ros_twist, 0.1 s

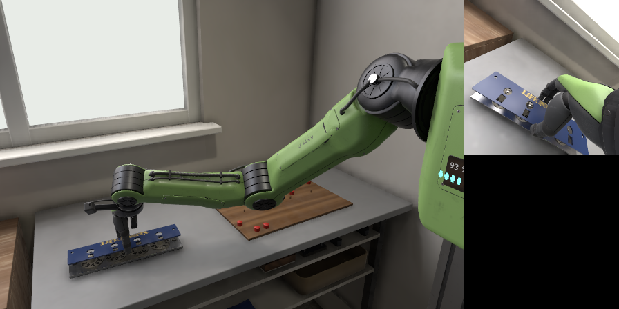R 495 -552 46, 1 0 -100, 2 -100 0, 55, tips 15 12 124, 23 81 126, 6 81 125, -10 38 61. Base. Camera 527 223 538, -36 -87 -34, -92 39 -1

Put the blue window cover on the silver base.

twist: {linear: {x: 0.002, y: 0.001, z: -0.015}, angular: {x: 0.00, y: 0.00, z: 0.00}}
gripper: {position: 0.040}
thumb: {thumb_x: 0.000, thumb_y: 0.000, thumb_z: 0.000}
index: {index_x: 0.000, index_y: 0.000, index_z: 0.000}
middle: {middle_x: 0.000, middle_y: 0.000, middle_z: 0.000}
ring: {ring_x: 0.000, ring_y: 0.000, ring_z: 0.000}
cmd_vel: {linear: {x: 0.000, y: 0.000}, angular: {z: 0.00}}
